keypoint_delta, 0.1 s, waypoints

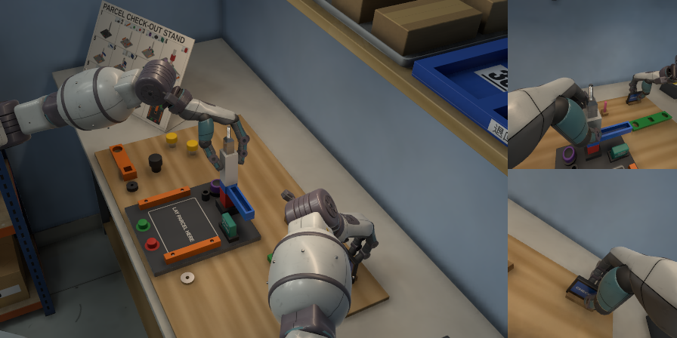R 245 986 850, 7 100 3, 89 -7 45, 24, tips 22 36 153, 30 80 154, 6 80 154. L -36 861 1040, 27 86 -44, -89 4 -45, 32, tips 22 -31 153, 30 -84 155, 6 -84 155. Base. Camera 1057, 2 65 76, 100 -3 0

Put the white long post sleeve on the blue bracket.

R496512506511499505491501495t500506500i500494500m500493500 L500500500491501495509500504t500506500i500493500m500493500 B500501500
